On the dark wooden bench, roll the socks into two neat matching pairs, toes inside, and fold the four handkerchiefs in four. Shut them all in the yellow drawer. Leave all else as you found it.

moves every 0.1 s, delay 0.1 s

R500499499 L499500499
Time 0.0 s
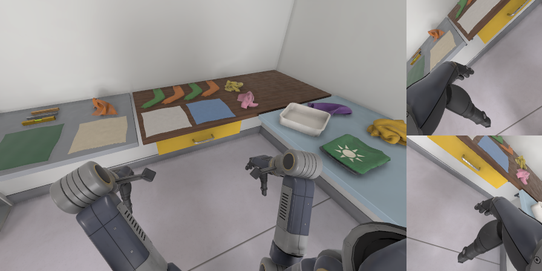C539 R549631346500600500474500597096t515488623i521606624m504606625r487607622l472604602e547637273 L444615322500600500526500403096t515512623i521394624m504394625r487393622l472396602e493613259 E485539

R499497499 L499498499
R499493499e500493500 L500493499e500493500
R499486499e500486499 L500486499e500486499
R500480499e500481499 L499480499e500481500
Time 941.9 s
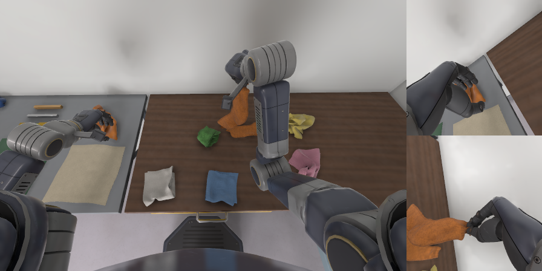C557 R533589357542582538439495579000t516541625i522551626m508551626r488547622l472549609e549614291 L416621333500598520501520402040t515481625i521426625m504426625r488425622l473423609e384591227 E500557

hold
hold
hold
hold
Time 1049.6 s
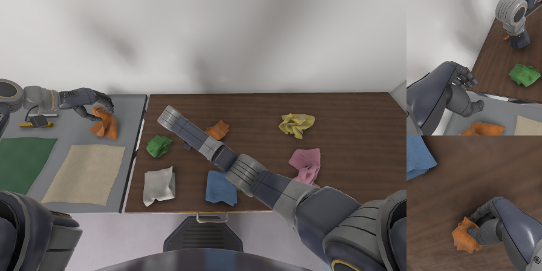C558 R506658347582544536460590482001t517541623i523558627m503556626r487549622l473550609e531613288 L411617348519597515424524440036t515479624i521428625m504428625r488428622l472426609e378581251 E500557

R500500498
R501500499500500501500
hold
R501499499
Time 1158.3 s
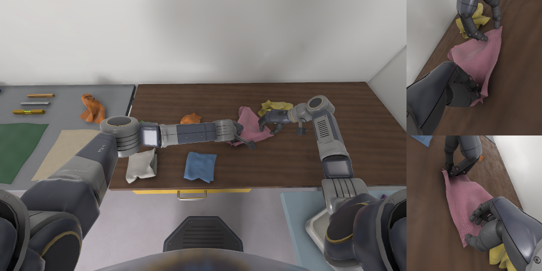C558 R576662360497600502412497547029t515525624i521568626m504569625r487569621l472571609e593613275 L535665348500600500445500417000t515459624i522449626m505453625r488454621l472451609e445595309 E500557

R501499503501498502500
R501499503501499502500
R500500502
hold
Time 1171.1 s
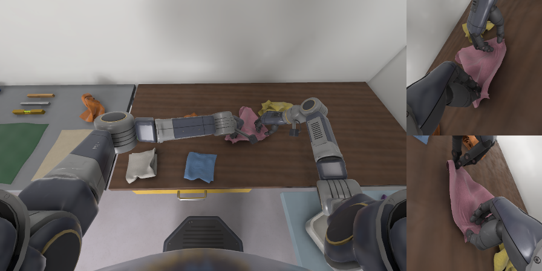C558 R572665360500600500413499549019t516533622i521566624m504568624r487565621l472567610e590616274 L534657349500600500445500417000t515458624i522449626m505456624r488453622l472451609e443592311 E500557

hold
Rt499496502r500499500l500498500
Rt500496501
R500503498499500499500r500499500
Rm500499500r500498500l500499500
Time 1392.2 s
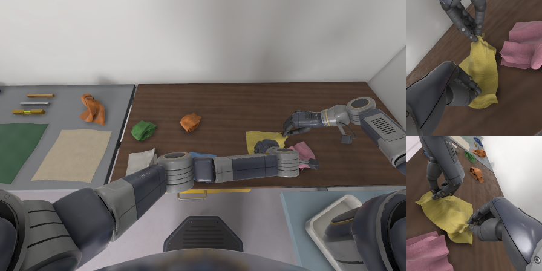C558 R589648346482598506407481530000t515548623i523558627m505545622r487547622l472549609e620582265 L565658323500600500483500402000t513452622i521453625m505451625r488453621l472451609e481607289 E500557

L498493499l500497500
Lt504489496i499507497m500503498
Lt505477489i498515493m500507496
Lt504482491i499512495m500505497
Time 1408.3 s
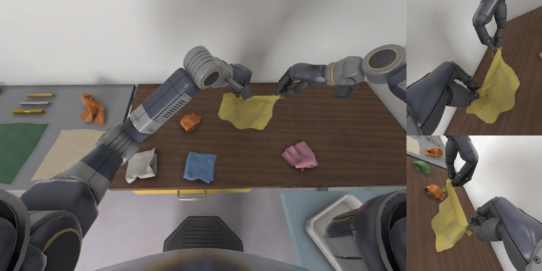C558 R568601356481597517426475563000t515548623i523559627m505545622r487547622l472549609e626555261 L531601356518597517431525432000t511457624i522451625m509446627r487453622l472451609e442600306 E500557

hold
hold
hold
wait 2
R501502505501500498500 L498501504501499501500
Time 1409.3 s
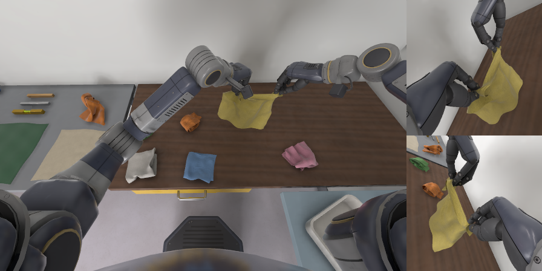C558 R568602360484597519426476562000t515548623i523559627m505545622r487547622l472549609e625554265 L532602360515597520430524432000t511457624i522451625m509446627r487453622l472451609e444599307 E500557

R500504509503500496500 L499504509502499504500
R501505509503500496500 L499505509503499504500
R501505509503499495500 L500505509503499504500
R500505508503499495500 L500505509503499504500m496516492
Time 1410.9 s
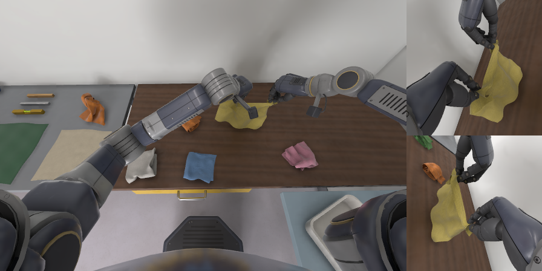C558 R568616359499596530421481559000t515548623i523559627m505545622r487547622l472549609e625555263 L532616359500595530429521433000t511457624i522450625m509445627r487453622l472451609e444603304 E500557

R501514482499500499500 L499514483499500500500
R501515482498500499500 L498515483498500500500
R501515482498500500500e502503491 L498515482
R501515482498500500500 L498515482498499500500
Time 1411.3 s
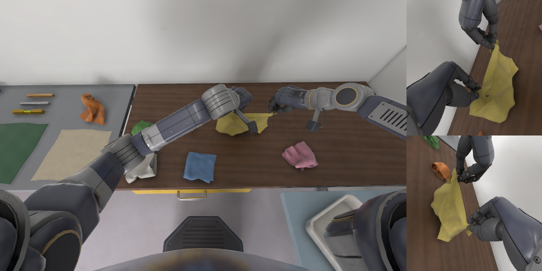C558 R568622352500596528421483559000t515548623i523559627m505545622r487547622l472549609e626556258 L532622352500596528429520433000t511457624i522450625m509445627r487453622l472451609e443608299 E500557

R501515481 L499515482
R501515481498500499500 L499515482498500500500
R501515482 L498516482
R501515482498500499500 L498515482498499501500
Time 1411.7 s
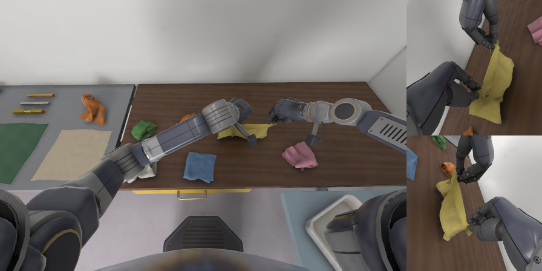C558 R568629344500597526421484560000t515548623i523559627m505545622r487547622l472549609e627558254 L533628344500597526429519432000t511457624i522450625m509445627r487453622l472451609e442613294 E500557

R501515482498500499500 L499515482498499501500
R501515483497500500500e500503495 L499515483497500500500
R501515483497500500500 L498515483497500500500
R501514483497500499500 L498514484497500500500e497506492
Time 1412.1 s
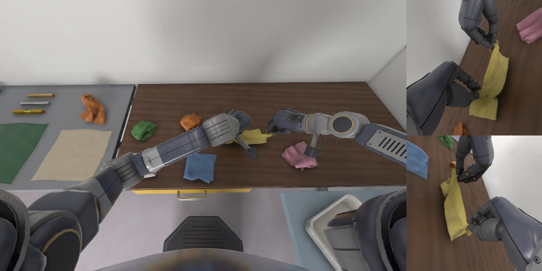C558 R568635337500597522421486560000t515548623i523559627m505545622r487547622l472549609e627559250 L533635337500597523429516431000t511457624i522450625m509445627r487453622l472451609e442617290 E500557

R501513483497500499500 L498514484e497506493
R501513485 L498513485498499500500
R501513485498499499500 L499513485497499500500
R501512485497499500500 L499512485497500501500
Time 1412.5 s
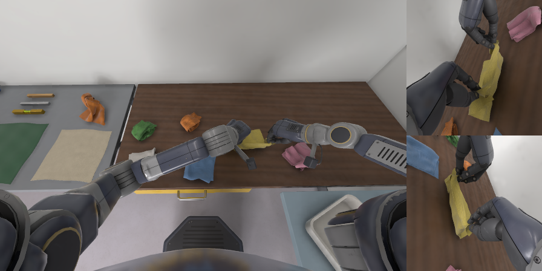C558 R568641331500598519421488561000t515548623i523559627m505545622r487547622l472549609e627561247 L533641330500598519429514431000t511457624i522450625m509445627r487453622l472451609e441620286 E500557

R501512486497500500500 L498512486498500501500
R501511487498500499500 L498511487498500500500
R501510487498500499500 L499511488498500500500
R501510488 L499510488498500500500
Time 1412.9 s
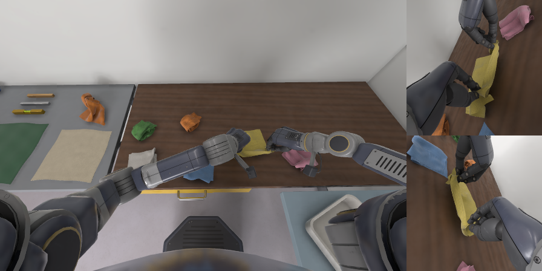C558 R568646325500599516421490561000t515548623i523559627m505545622r487547622l472549609e627562244 L533645324500599516429511431000t511457624i522450625m509445627r487453622l472451609e440622282 E500557

R500510489498500499500e500501499 L498509489498499500500
R500509489e500499500 L498508490
R501508490e500501496 L498508490499500501500
R501507490499499500500e500502495 L499508490499500501500
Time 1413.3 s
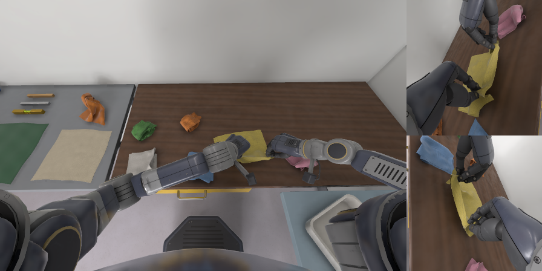C558 R568649321500599513421492561000t515548623i523559627m505545622r487547622l472549609e627563243 L533649320500599514429510430000t511457624i522450625m509445627r487453622l472451609e440624279 E500557

R501507491e500502496 L499507491499500500500
R501507492498500499500e500503498 L499507492499500500500
R501506492e500502497 L498507492499500500500
R501506492 L498506492499500500500
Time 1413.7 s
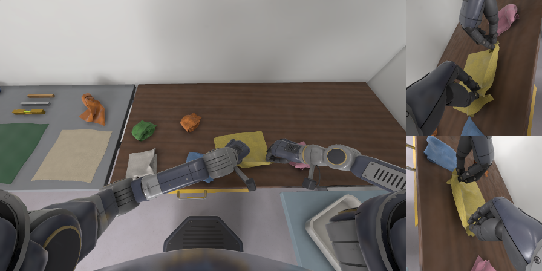C558 R568653317500599511421493561000t515548623i523559627m505545622r487547622l472549609e627564242 L533653317500599512429509430000t511457624i522450625m509445627r487453622l472451609e440626276 E500557

R500505492 L498505493499500500500
R501506493499500499500 L498506493
R501505494 L499505494499499501500
R501503496 L499503496
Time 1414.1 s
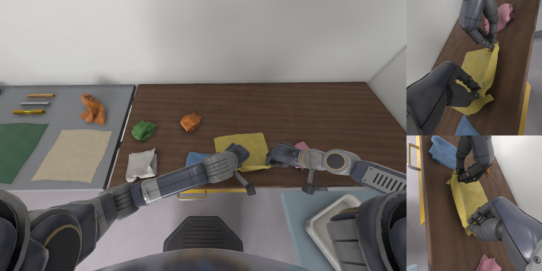C558 R568655314500599510421494562000t515548623i523559627m505545622r487547622l472549609e627565241 L533655314500599511429508430000t511457624i522450625m509445627r487453622l472451609e440627273 E500557

hold
L498501499500500500500
hold
hold
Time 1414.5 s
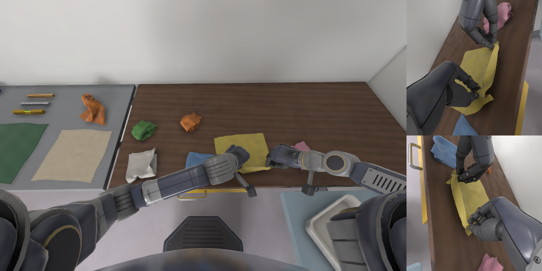C558 R568655314500599510421494562000t515548623i523559627m505545622r487547622l472549609e627565240 L533655313500599510429507430000t511457624i522450625m509445627r487453622l472451609e440627273 E500557

R501501496 L499500497
R501501493499499500500 L499501494
R501501492 L499501492
R502500492 L500501491
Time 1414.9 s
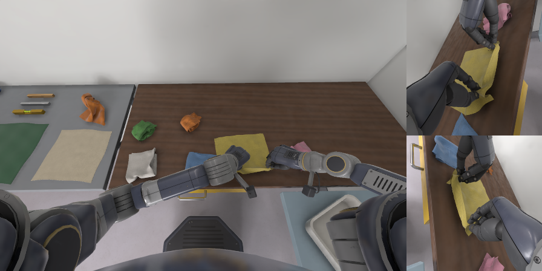C558 R569655312500600510421494561000t515548623i523559627m505545622r487547622l472549609e627565238 L533655312500599510429507430000t511457624i522450625m509445627r487453622l472451609e440627272 E500557

R502501491 L501502492
R503502492 L502502493499500500500
R504504495499499500500 L503504495498500500500
R505506498497499500500 L504506498497500500500
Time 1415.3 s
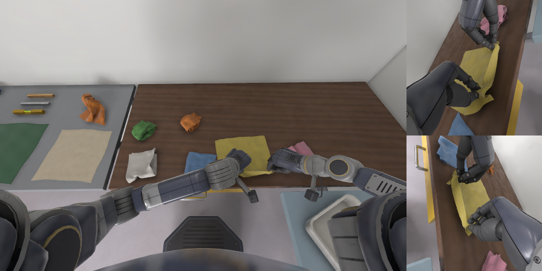C558 R570656309500600509421494561000t515548623i523559627m505545622r487547622l472549609e626566235 L534656309500600510429507430000t511457624i522451625m509445627r487453622l472451609e441627272 E500557

R507508500497500499500 L505509500497500500500
R507509500497500499500 L506510500497500500500
R506509500497500500500 L505510500497499500500
R504508501497500500500 L503508501497499500500
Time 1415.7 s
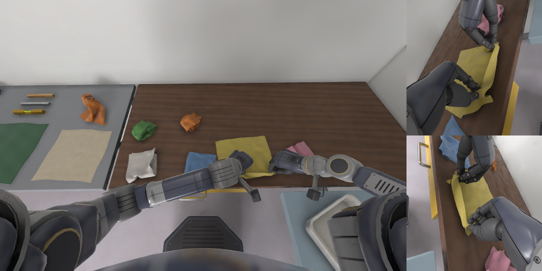C558 R572660309500600505421497561000t515548623i523559627m505545622r487547622l472549609e626569236 L537659309500600505429504430000t511457624i522451625m509445627r487453622l472451609e443627274 E500557

R503506501497500499500 L502507502497500500500
R503505502497500499500 L501506503497500500500
R502504502 L501505502
R501503502499500500500 L500505501499500501500
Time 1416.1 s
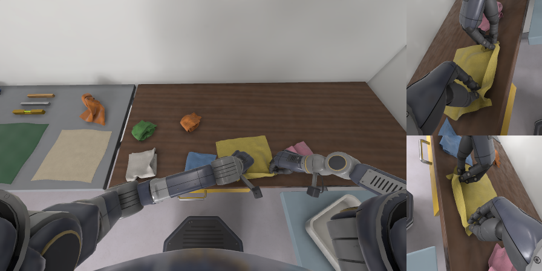C558 R574663310500600500421500561000t515548623i523559627m505545622r487547622l472549609e626570239 L539662310501600501429501429000t511457624i522451625m509445627r487453622l472451609e443626276 E500557

hold
L499501500
hold
hold
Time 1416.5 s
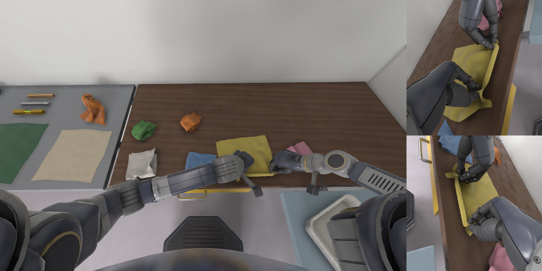C558 R574663311500600499421500561000t515548623i523559627m505545622r487547622l472549609e626571239 L539663310500600500429500430000t511457624i522451625m509445627r487453622l472451609e444626276 E500557

Rt505532480 Lt509462478
Rt503519489i497483492m500504500r500507501l498507501 Lt507475487i498512494m495509494r499493501l498494501
Rt500491500i498502498m499517503r499516501l498516502 Lt505503498i499491500m496494498r499484501l498481502
Rt500473502i498516499m499530505r500526501l500526500 Lt504524501i499479501m498486499r499476500l500475500
Rt500469503i499516499m499525504r501517500 Lt505528502i499478501m499481499r500483500
Rt500475501i499515499m500517500r501509499 Li498481499r502491499
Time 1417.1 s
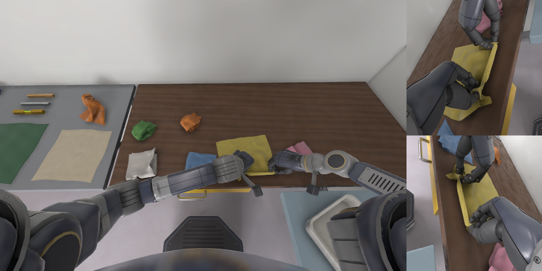C558 R574663311500600500421500561019t515533624i521568626m504567626r487568623l471570610e626571239 L539663310500600500429500429018t515469624i522437626m505435626r486433622l471430610e444626276 E500557

Rt500490500i500505499m500505499r500505499l501505499 Lt500508500i499492499m499493499r501494499l501495499
Rt500498500i500500501
Ri500498500r500503500 Lt499499500
Ri500498500 Lt500499500
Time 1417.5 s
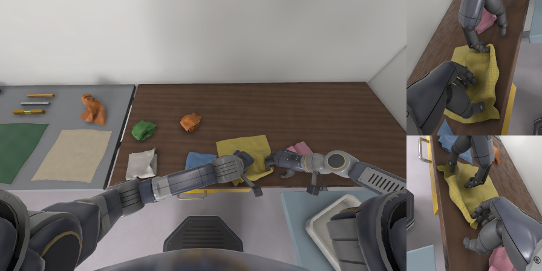C558 R574663311500600500421500561044t515518624i521577626m504576625r487575622l472578609e626571239 L539663310500600500429500429043t515483624i521424625m504424625r487425621l472423609e444626276 E500557

hold
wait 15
R500496499e501495503 L499495499
R500491499e501492503 L499491499
R500488499 L499488499500500499500
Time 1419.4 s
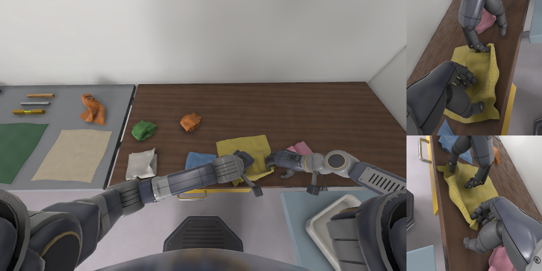C558 R575662311500600500421500561042t515518624i521575625m504576625r487576622l472578609e627568240 L539662310500600500429500429042t515482624i521424625m504424625r487425621l472422609e444626277 E500557

R500487500 L498487499
R500486500 L498487500e500496508
R501485500 L498486500
R502486501 L497485500
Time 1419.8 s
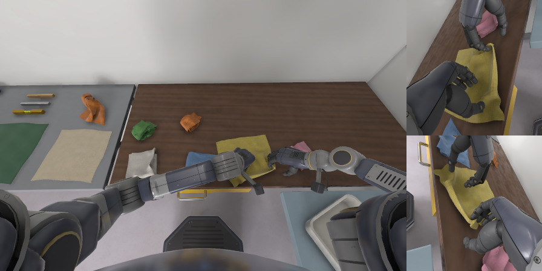C558 R575656311500600500421500561042t515518624i521575625m504576625r487576622l472578609e627565238 L538656311500600500429500430042t515482624i521424625m504424625r487425621l472422609e444624279 E500557

R502486501 L496486500
R502486501501501501500 L494486501500499499500
R503486502502502501500 L492486503501498499500
R504487504502502501500 L490487504502498499500
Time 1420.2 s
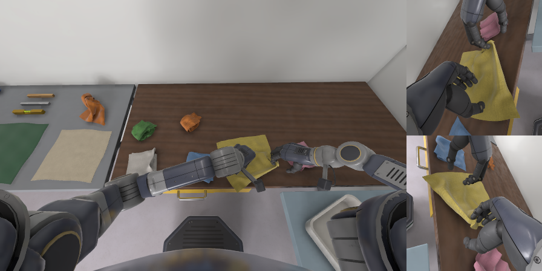C558 R576651312499600500422499562042t515518624i521575625m504576625r487576622l472578609e627562235 L537650311501600500430501429042t515482624i521424625m504424625r487425621l472422609e443624280 E500557

R505487505501502502500 L488487505502498498500
R506487506501502502500e500496497 L484488507501498498500
R507488508502502501500e500497498 L481489509501498499500
R507490509502502501500e500500498 L480490510502498499500
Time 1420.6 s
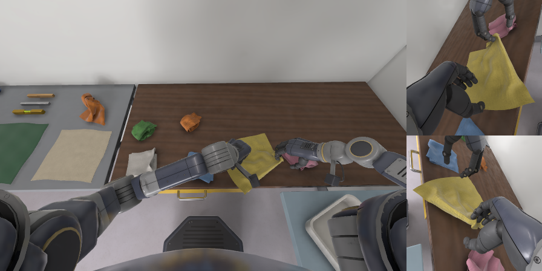C558 R579645315497600503423496564042t515518624i521575625m504576625r487576622l472578609e627561234 L531645314504600503432504427042t515482624i521424625m504424625r487425621l472422609e439625277 E500557

R507491509501502502500 L479491510502498499500
R507492509501502501500 L479493510501498499500
R507494508501502501500 L480494510501498499500e489501493
R506496508501501501500 L481495510501499499500
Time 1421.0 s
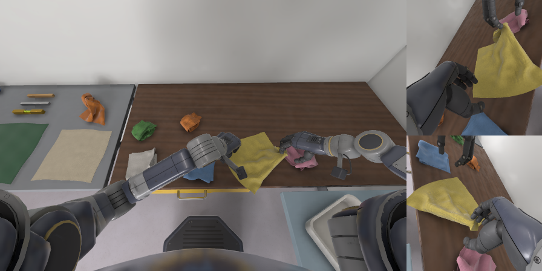C558 R582641319495600505426493567042t515518624i521575625m504576625r487576622l472578609e627562234 L522641320505600505435507425042t515482624i521424625m504424625r487425621l472422609e435626273 E500557

R505497507501501501500 L482497509501499499500
R505497506501501501500 L484498508501499499500
R505498506 L485498506501499500500
R504499505501501500500 L486499506501499500500
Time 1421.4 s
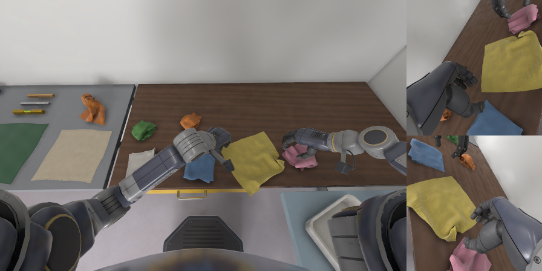C558 R585640323493600506427491568042t515518624i521575625m504576625r487576622l472578609e627564234 L515640324507600507436509424042t515482624i521424625m504424625r487425621l472422609e432627269 E500557

R503499504 L488500505
L493499503
hold
hold
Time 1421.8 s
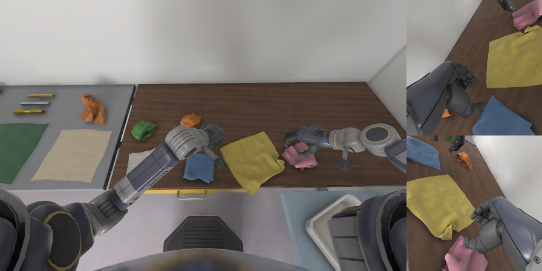C558 R587640324493600507427490568042t515518624i521575625m504576625r487576622l472578609e627565235 L511640326507600507436510423042t515482624i521424625m504424625r487425621l472422609e431627267 E500557

R499499499
hold
R499500499500501501500 L502500500
R499500500501501501500 L506500502
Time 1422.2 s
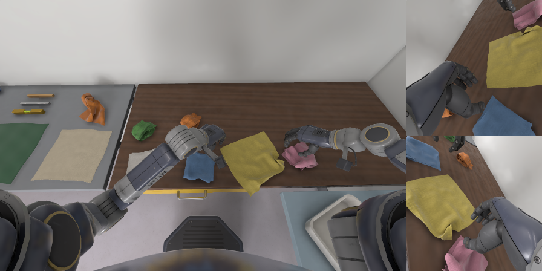C558 R587640324493600507428490568042t515518624i521575625m504576625r487576622l472578609e627565235 L512640326506600507436510423042t515482624i521424625m504424625r487425621l472422609e431627268 E500557

R499500500 L508501503500501500500
R499501499501500501500 L508501503
L508501504500501500500
R499501499501501501500 L509501504500502500500
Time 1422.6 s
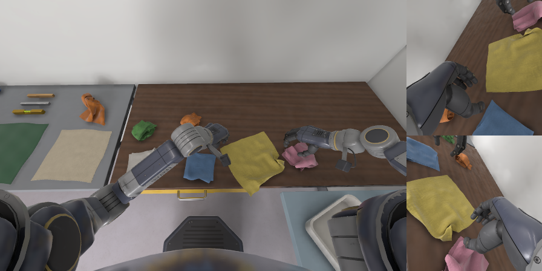C558 R586641324491599508428488568042t515518624i521575625m504576625r487576622l472578609e626567234 L516641328506600507435509424042t515482624i521424625m504424625r487425621l472422609e432626273 E500557

R499501499502501501500 L510501504500502500500
R499502499502501501500 L512502504500502500500
R498502499501501501500 L514502505500502500500
R498502499501501502500 L514503506499502500500
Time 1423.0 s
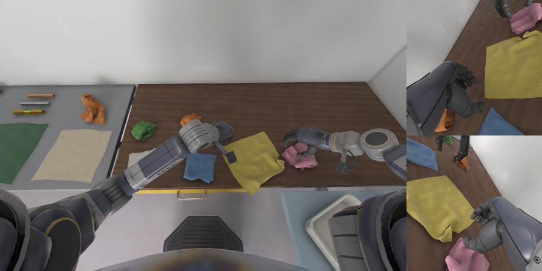C558 R586642325490599510429485569042t515518624i521575625m504576625r487576622l472578609e626569232 L522642330506600506433509426042t515482624i521424625m504424625r487425621l472422609e434623279 E500557

R498502500502501502500 L515503507499502500500
R498503500502501502500 L517504507500502500500
R498503499502501502500 L518504507500503500500
R497504499502501502500 L519505507500503500500e510489518
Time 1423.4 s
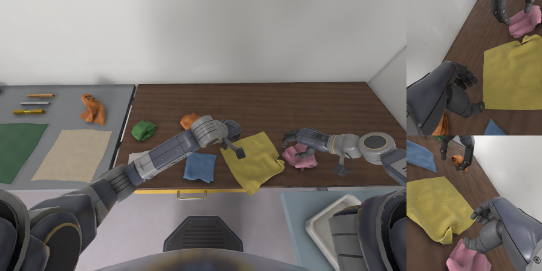C558 R585644325486598513431481570042t515518624i521575625m504576625r487576622l472578609e625573230 L529644334505600505430507429042t515482624i521424625m504424625r487425621l472422609e439620286 E500557

R497504499502501502500 L519505508500503501500
R497504499503501502500 L520506508500503501500
R497504499503501502500 L520506508500503500500
R496504499502501502500 L521506508499503500500
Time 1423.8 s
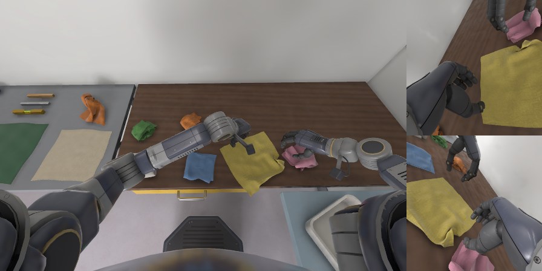C558 R584646325483597517433476570042t515518624i521575625m504576625r487576622l472578609e623578228 L539647337504600504427506432042t515482624i521424625m504424625r487425621l472422609e444615293 E500557

R495504499502502502500e498506498 L522507509
R495504499502502502500 L523507509500501501500
R494504499502501502500 L523507509499502501500
R493503500503501502500 L523507509
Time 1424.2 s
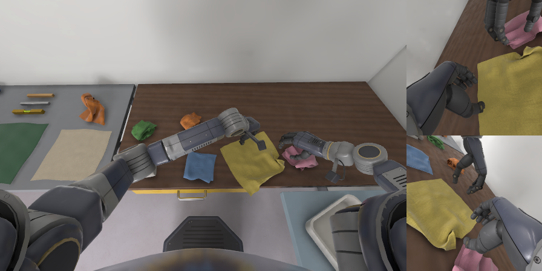C558 R582648325481596520435472571042t515518624i521575625m504576625r487576622l472578609e621581226 L549650342502600502425503434042t515482624i521424625m504424625r487425621l472422609e454610298 E500557

R493503499503501502500 L521508508500501500500
R493503499502501502500 L518508507500501501500
R494504499501501501500 L514508506500501501500
R496504499501501501500 L511508504500501500500
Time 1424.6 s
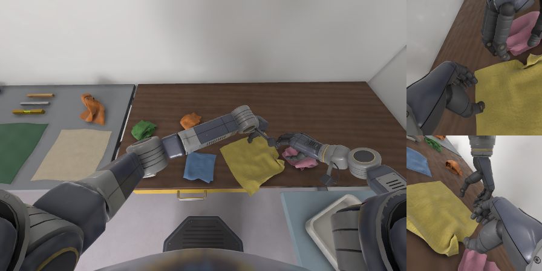C558 R580649325479595524437468571042t515518624i521575625m504576625r487576622l472578609e619585224 L557654346501600501424501435042t515482624i521424625m504424625r487425621l472422609e463605300 E500557

R497504499502501501500 L507508502499501500500
R498504499502501501500 L503508501
R499504499501501501500 L501508500
R498505499 L500509499
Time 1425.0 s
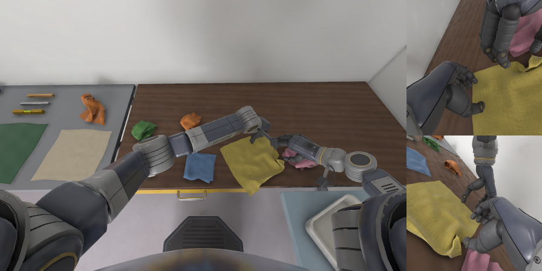C558 R579651325477594526439466571042t515518624i521575625m504576625r487576622l472578609e617588223 L560658346501600500423500436042t515482624i521424625m504424625r487425621l472422609e466604300 E500557

R499505499 L499509499
R500505499 L498509499
R499505499 L499509499
R498505499 L499508499500501500500
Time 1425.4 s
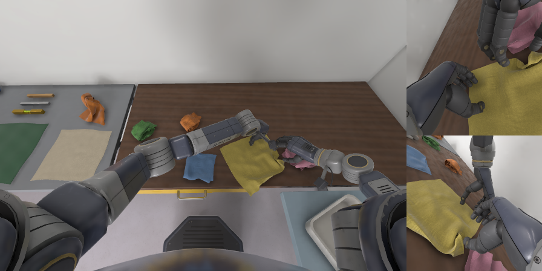C558 R579654325477594526439465571042t515518624i521575625m504576625r487576622l472578609e616590223 L560662346501600500423500436042t515482624i521424625m504424625r487425621l472422609e467605299 E500557

L499505499
hold
R500499499
hold
hold
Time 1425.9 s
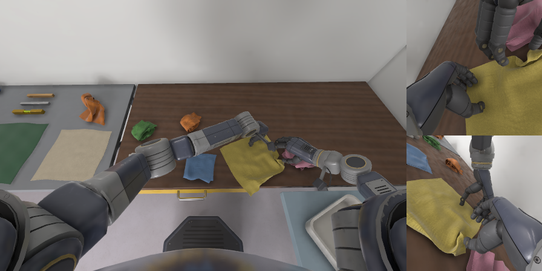C558 R579655325477594526439465571042t515518624i521575625m504576625r487576622l472578609e616591223 L560664346501600500422500437042t515482624i521424625m504424625r487425621l472422609e467606299 E500557

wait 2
L499500499
L499501499
L499502499
L499502499
hold
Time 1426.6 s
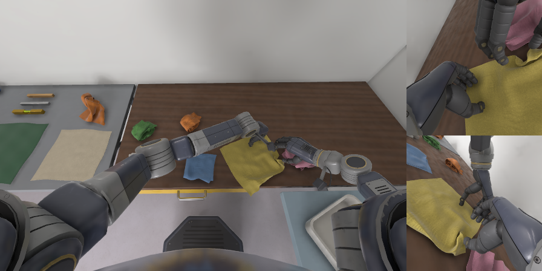C558 R579655325477594526439465571042t515518624i521575625m504576625r487576622l472578609e616591223 L560664346501600500422500437042t515482624i521425625m504424625r487425621l472422609e467606298 E500557

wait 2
R499501499
R499503499
R500504499
R500505498
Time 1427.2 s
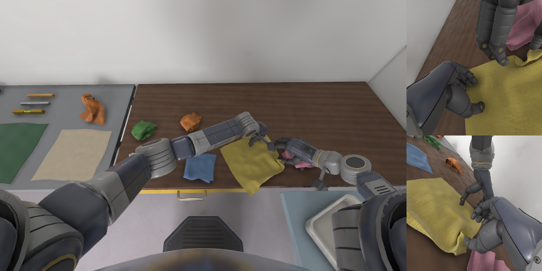C558 R579656325477594526439466571042t515518624i521575625m504576625r487576622l472578609e616592223 L560664347501600500422500437042t515482624i521425625m504424625r487425621l472422609e468606299 E500557

R499506498e499502501
R499508498
R500507498500500499500 Li501500500
R500506498
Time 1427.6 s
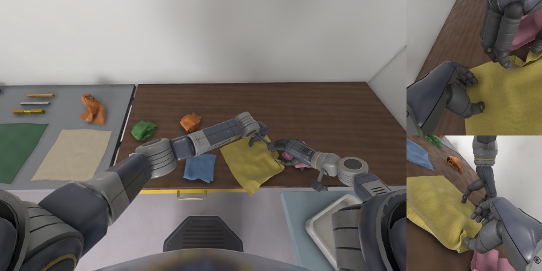C558 R579659325477594526439466571042t515518624i521575625m504576625r487576622l472578609e615594223 L560664347501600500422500437042t515482624i521425625m504424625r487425621l472422609e468606299 E500557

R500505499
R499503499
R499501499
Lt500499500
